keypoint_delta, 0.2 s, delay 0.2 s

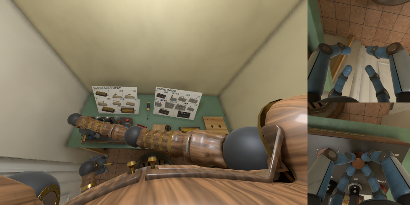R -486 885 259, 0 100 -1, -77 1 64, 27, tips 0 -24 178, 23 -1 178, 0 23 178, -23 -1 178. L -415 957 36, -18 98 12, 78 22 -59, 59, tips 0 40 179, 39 0 179, 0 -39 179, -39 0 179. Base. Camera 991, 0 84 54, 100 0 0

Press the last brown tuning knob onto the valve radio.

R500497500489500509512500490t500507496i489500494m500489494r511500494 L500500500504500497497498502t500500500i500500500m500500500r500500500
